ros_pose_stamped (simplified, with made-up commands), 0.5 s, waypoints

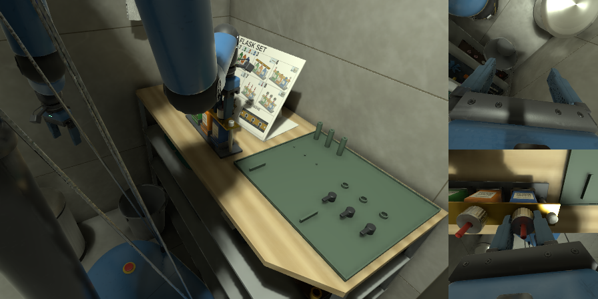R 468 17 855, 0 0 -100, -14 -99 0, 38. L 144 510 682, 0 0 -100, -30 95 0, 94. Base. Camera -111 -480 1290, 61 51 -61, 66 -75 2
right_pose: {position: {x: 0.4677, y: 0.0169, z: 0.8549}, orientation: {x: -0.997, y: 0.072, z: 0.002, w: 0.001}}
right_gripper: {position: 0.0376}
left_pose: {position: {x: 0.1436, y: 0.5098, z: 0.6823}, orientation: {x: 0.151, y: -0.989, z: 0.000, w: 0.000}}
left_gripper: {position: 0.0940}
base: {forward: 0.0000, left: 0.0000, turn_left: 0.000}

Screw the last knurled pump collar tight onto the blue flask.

right_pose: {position: {x: 0.4678, y: 0.0169, z: 0.8546}, orientation: {x: -0.939, y: 0.345, z: 0.001, w: 0.002}}
right_gripper: {position: 0.0283}
